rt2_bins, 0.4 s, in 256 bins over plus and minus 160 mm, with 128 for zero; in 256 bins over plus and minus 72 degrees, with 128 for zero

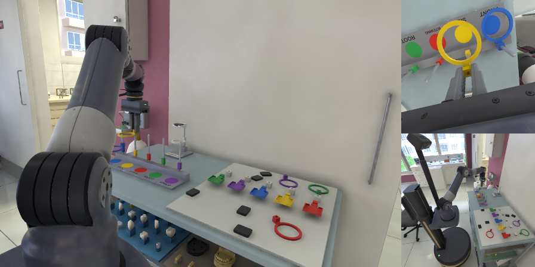R 530 380 155, -1 0 -100, -1 100 0, 13. Base. Camera -121 -366 383, 81 53 -24, 55 -83 4

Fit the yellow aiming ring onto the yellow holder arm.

0 128 128 91 128 128 128 255 128 128 128
